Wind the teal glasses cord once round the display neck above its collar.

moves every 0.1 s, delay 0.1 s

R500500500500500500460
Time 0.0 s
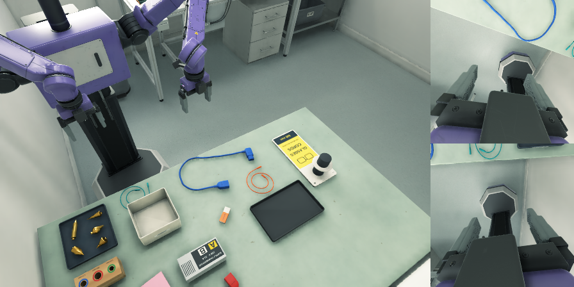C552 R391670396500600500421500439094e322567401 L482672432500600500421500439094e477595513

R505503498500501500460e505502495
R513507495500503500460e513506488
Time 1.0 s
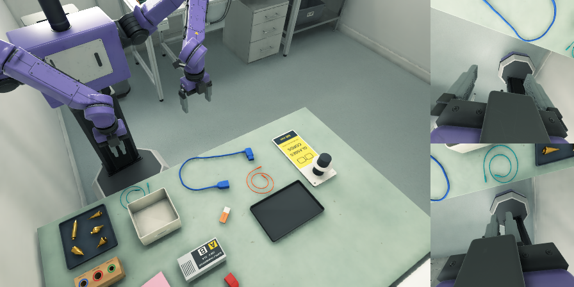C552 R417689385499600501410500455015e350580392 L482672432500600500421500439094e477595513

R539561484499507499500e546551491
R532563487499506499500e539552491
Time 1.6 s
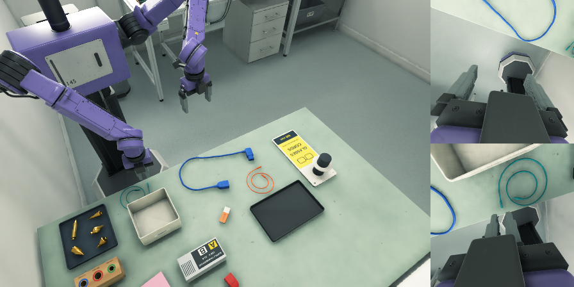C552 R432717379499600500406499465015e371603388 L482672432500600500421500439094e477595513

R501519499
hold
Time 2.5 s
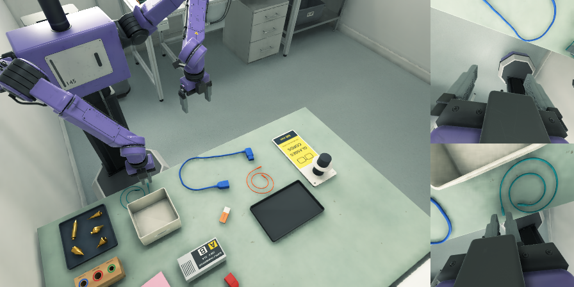C552 R432724379500600500406500466015e374610388 L482672432500600500421500439094e477595513

R498518501
R499513500
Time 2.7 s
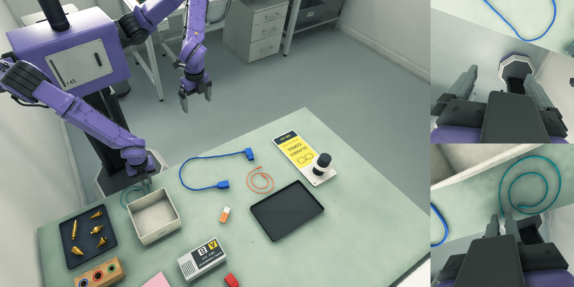C552 R432727379500600500406500466015e375612388 L482672432500600500421500439094e477595513

R500509500
hold
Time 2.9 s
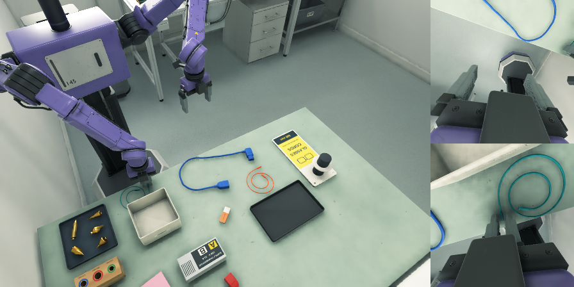C552 R432730379500600500406500466015e375613388 L482672432500600500421500439094e477595513

hold
hold
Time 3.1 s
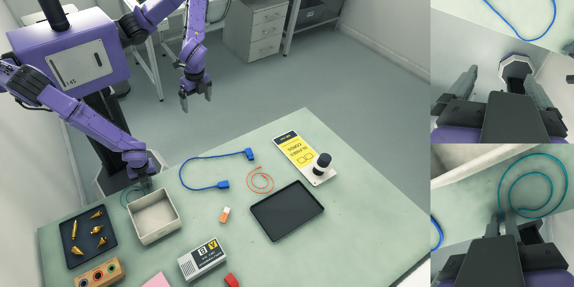C552 R432731379500600500406500466015e376614388 L482672432500600500421500439094e477595513

R500501500500500500484
hold
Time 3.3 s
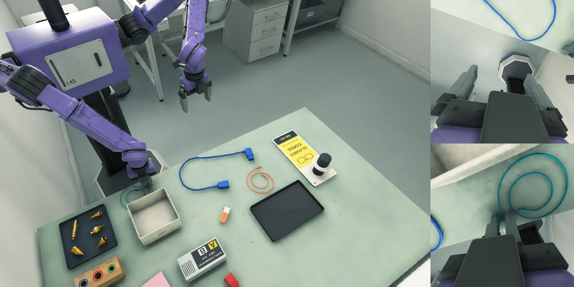C552 R432731379500600500406500466015e376614388 L482672432500600500421500439094e477595513

hold
hold
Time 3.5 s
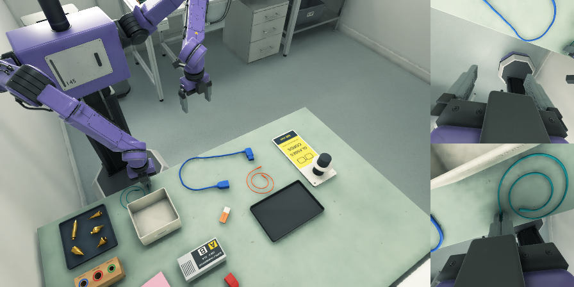C552 R432731379500600500406500466005e376614388 L482672432500600500421500439094e477595513

R499500500
R499492500
R499481499
R500463498500498500500
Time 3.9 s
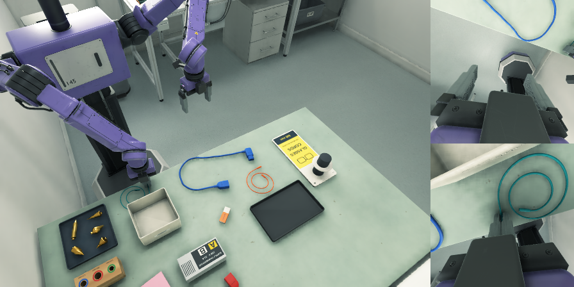C552 R432731379500600500406500466005e376614388 L482672432500600500421500439094e477595513

R499448497500496500500
R498437496500494500500e476461497
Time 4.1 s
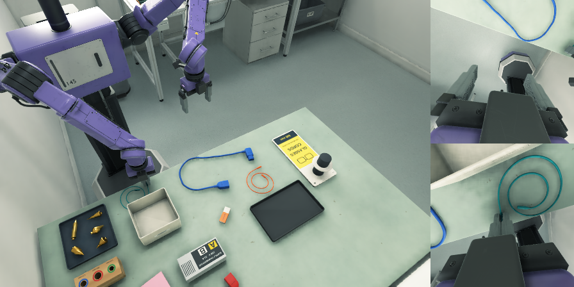C552 R432724379500600500406500465005e373607389 L482672432500600500421500439094e477595513

R497432494500493501500
R497430494501491501500
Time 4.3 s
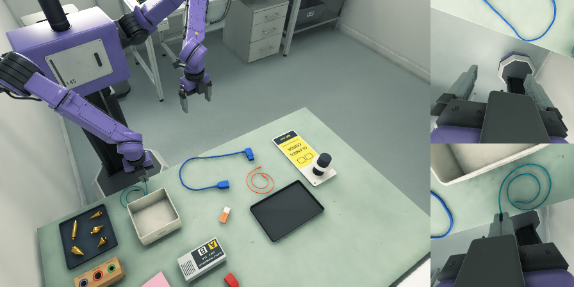C552 R431714378501600499408500462005e369600388 L482672432500600500421500439094e477595513

R496429494501490501500
R496429494501489501500
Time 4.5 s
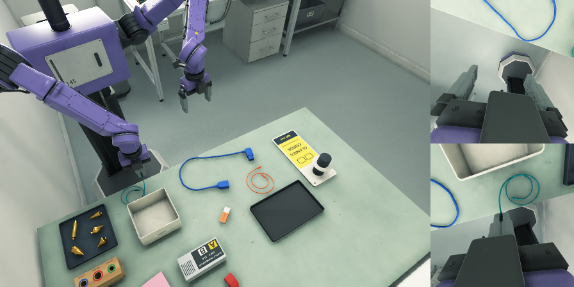C552 R431705378500600500409500459005e366597388 L482672432500600500421500439094e477595513

R495429495500489500500
R495428495500488500500e470474501
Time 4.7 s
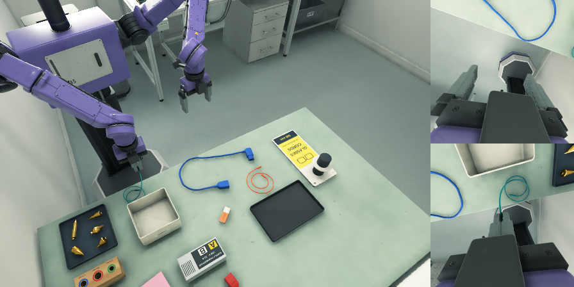C552 R430694377500600500412500453005e362592388 L482672432500600500421500439094e477595513

R494428496500487500500e471477501
R493429497500486501500e473481501
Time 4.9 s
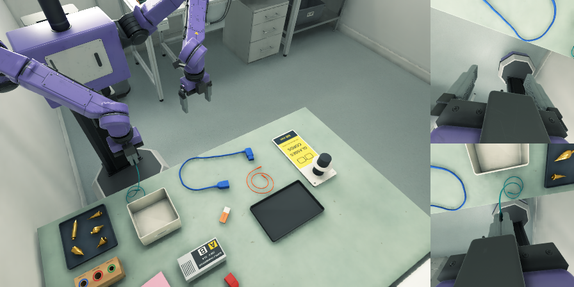C552 R430683376501600500415500447005e357587389 L482672432500600500421500439094e477595513

R493429497500485501500e475482503
R492429499500484501500e477484504
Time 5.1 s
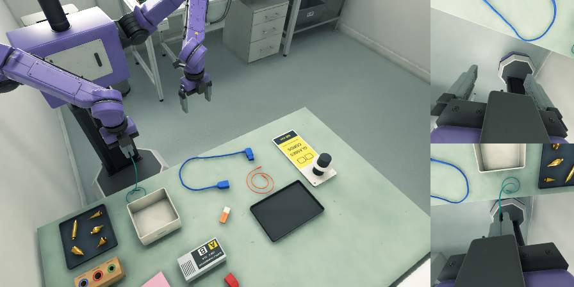C552 R429671375501600500419500441005e352584389 L482672432500600500421500439094e477595513

R492428500501484501500e479486504
R492429501500483501500
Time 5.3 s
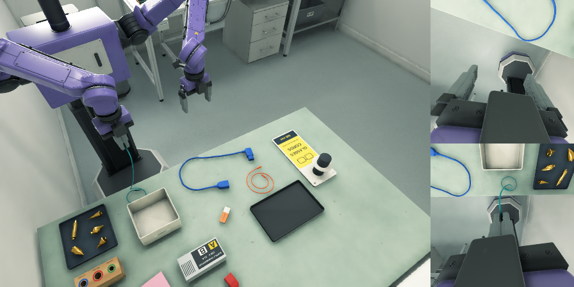C552 R427660375501600500424500434005e348581390 L482672432500600500421500439094e477595513

R491429502500483501500
R491429503500482500500
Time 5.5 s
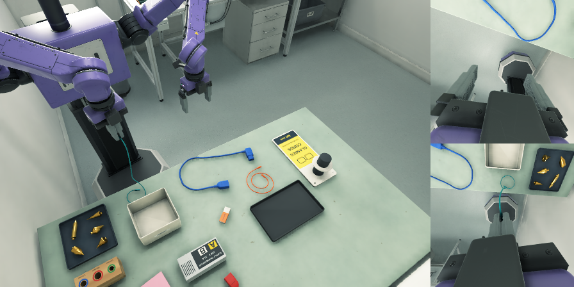C552 R426648375500600500431500428005e345579390 L482672432500600500421500439094e477595513

R490429505500482500500
R490429506500481500500e493493507
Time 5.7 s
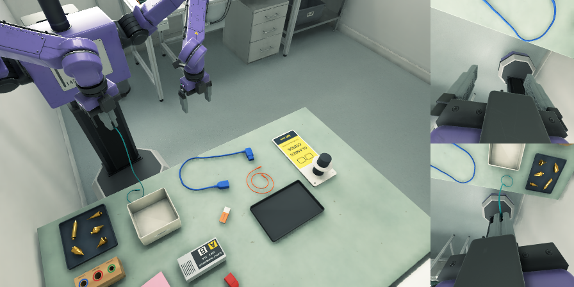C552 R425637376500600500438500421005e342576392 L482672432500600500421500439094e477595513

R489430507500480501500
R489432508500480501500
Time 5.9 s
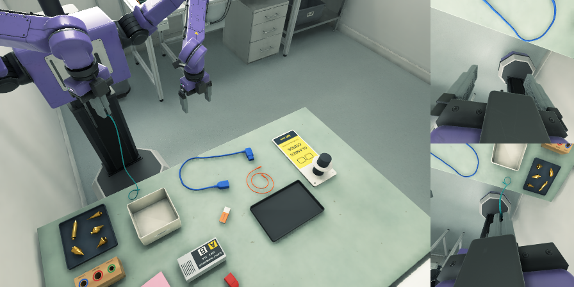C552 R423625377501600500447500415005e341575394 L482672432500600500421500439094e477595513

R489434508500481501500
R491441509500482500500
